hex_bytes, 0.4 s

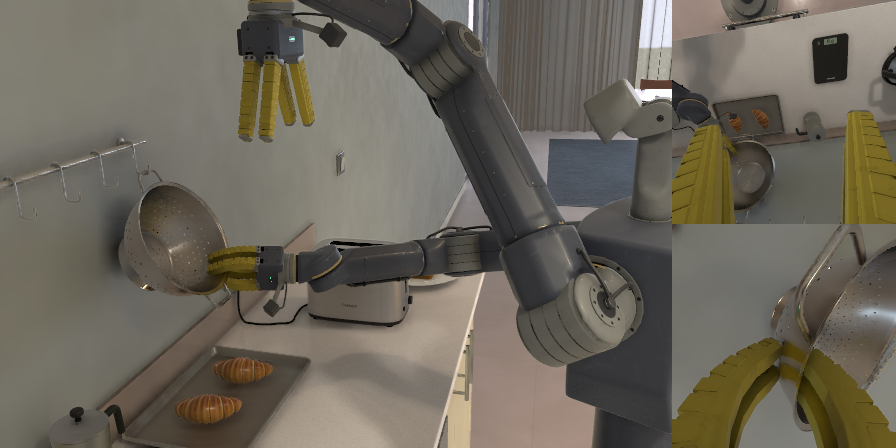R -280 476 1255, -100 -5 -3, 6 -84 -54, 3. L -86 149 923, 0 100 0, -35 0 -94, 110. Camera 780, -1 30 95, 100 4 0

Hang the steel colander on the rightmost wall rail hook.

7FB7F48137F27F77F4FFF800800800800800800002
